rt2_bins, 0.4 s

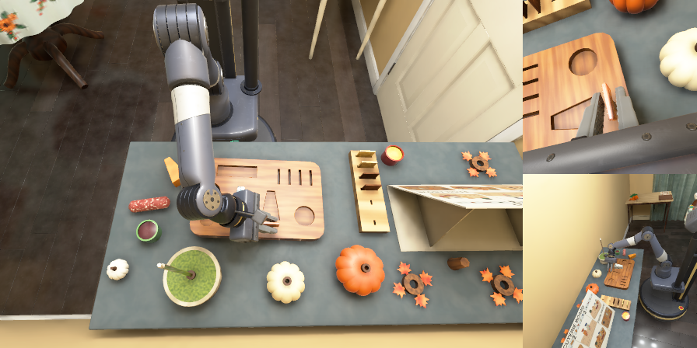R 564 209 71, 3 67 -74, 100 -4 0, 18. Base. Camera 724 166 734, -41 3 -91, 1 100 2

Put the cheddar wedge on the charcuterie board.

0 128 128 132 128 128 128 213 128 128 128
